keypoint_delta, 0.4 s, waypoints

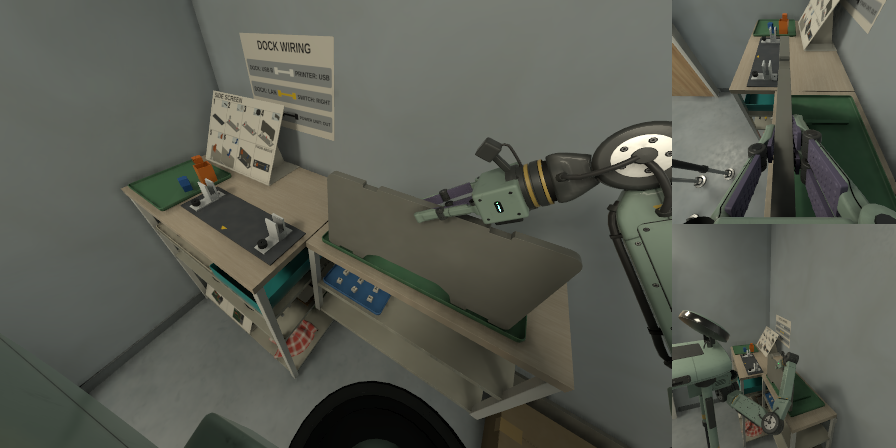R 174 272 332, -64 65 42, 56 1 83, 18. Base. Head 23 42. Camera 1348, 0 68 74, 100 0 0

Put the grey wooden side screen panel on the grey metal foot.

R437459530505500510493500492 B500500500
